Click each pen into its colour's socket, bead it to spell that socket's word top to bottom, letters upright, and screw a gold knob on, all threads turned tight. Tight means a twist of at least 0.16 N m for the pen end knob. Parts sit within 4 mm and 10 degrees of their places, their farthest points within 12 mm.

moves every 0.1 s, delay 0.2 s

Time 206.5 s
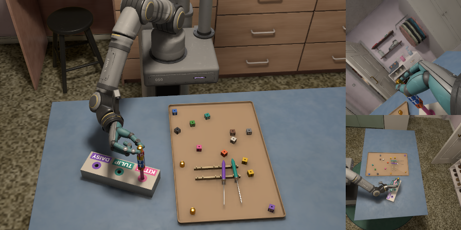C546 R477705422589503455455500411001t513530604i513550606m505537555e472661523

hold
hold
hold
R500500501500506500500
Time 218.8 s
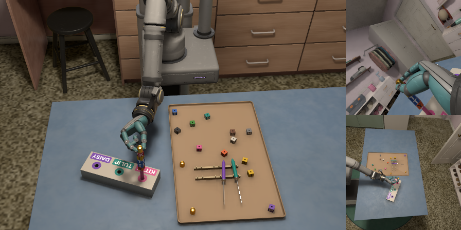C546 R478705422538503408408500462001t513530604i514551605m506537554e488650528

hold
hold
R499501500
hold
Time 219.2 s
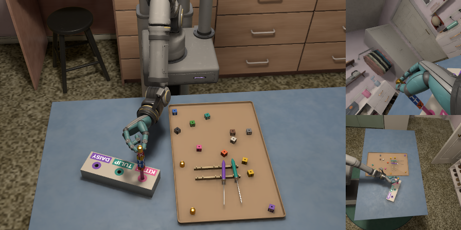C546 R478705422531504405405500469001t513531604i513551605m506537553e490650528

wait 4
R499501501500505500500
R500501501500508500500
R501501501500508500500
hold
hold
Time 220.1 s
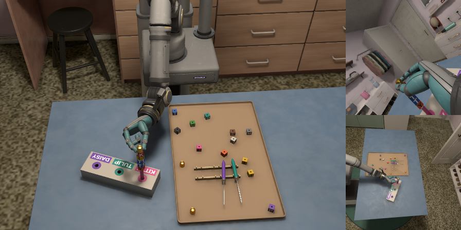C546 R478705422528504404404500472001t513531604i513551605m506537553e491650528

hold
hold
R499501500500505500500
R500501501500509500500
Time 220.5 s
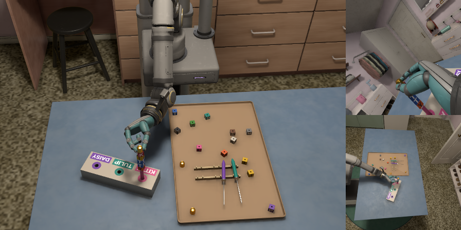C546 R478705422524504403403500476000t513531604i513551605m506537553e492651527

hold
hold
hold
hold
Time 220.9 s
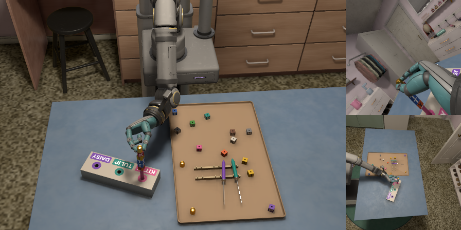C546 R478705422517504402401500483000t513531604i513551605m506537553e493651527

R499501500500501500500
hold
hold
hold
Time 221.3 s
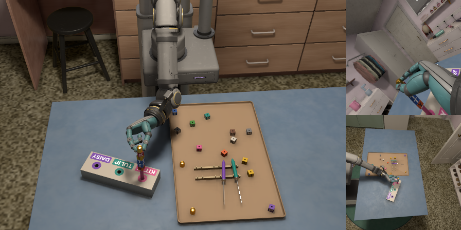C546 R478705422516504401401500484000t513531604i513551605m506537553e494651527

R500500500499506500500t505530484i506469482m500501499
R501500500499511500500
R502500500499511500500
R501500501
hold
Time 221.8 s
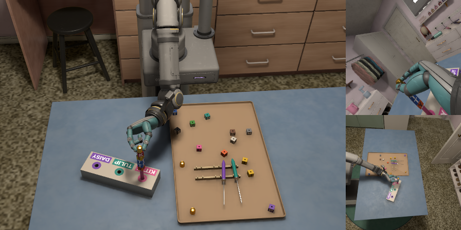C546 R478705422511503401401500489001t513531604i513551605m506538552e495652526

hold
hold
R500500500500506500500
R501500500500511500500
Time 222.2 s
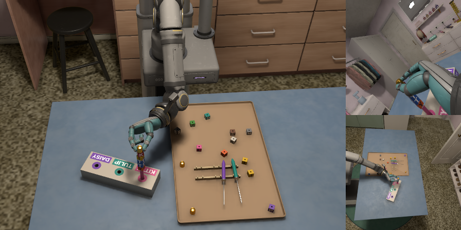C546 R478705422506503400400500494001t513531604i513551605m506538552e496653525

R502500500500511500500
hold
hold
R499500501500502500500
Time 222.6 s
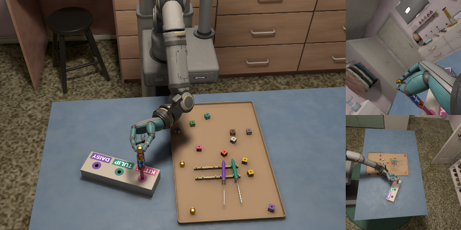C546 R479705422497503400400500503001t512532604i513552605m506538552e497654524

hold
hold
hold
R500500501500505500500
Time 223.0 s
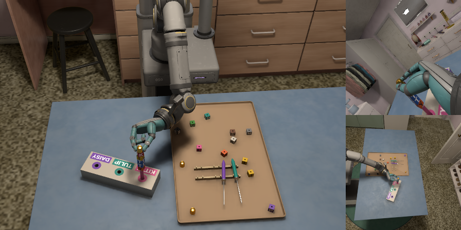C546 R479705422495504400400500505001t512532603i513552605m506538552e498654524

R501500501500509500500
Rt506528485
hold
hold
hold
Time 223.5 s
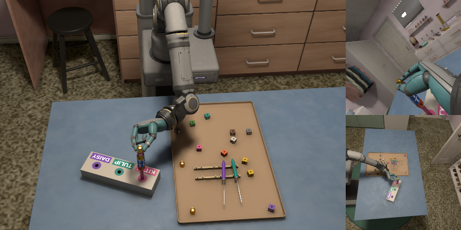C546 R479705422489504401401500511000t512532603i513552605m506538552e499655523

hold
R500500500500506500500
R501500500500509500500
R501500500500509500500
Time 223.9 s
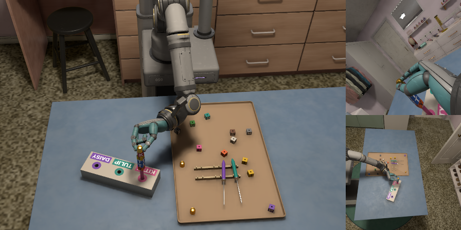C546 R479705422488504401401500512000t513532603i513552605m506538552e499656523

hold
hold
hold
hold
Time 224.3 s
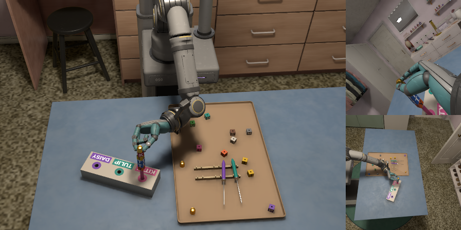C546 R479705422480504402402500520000t513532603i513552605m506538552e500657521

R500500501500505500500
R501500500500509500500
R501500500500509500500
hold
Rt506526487i507467481
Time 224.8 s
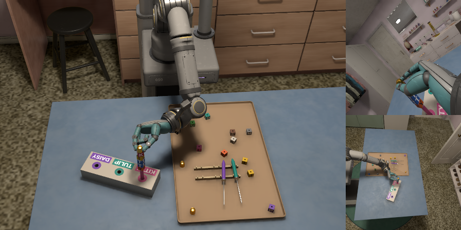C546 R479705422477504403403500523000t512532603i513552605m506538552e501658520

hold
hold
R500500501499505500500
R501500500499509500500
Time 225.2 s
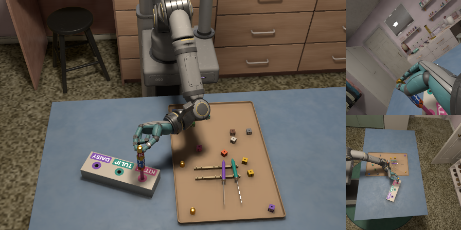C546 R479705422472504404404500528000t512533603i513553606m506538552e501660519

hold
R500500500500506500500
hold
hold
